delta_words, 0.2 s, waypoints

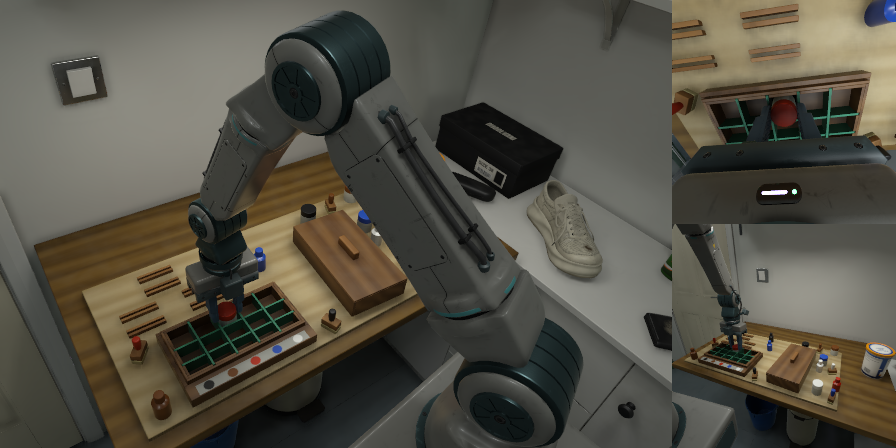R -135 728 591, 0 100 0, 83 0 56, 35. Base. Camera 787, 6 65 76, 100 -9 0

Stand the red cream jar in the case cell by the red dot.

R down 1 tipaway 0 open 15 B500500500
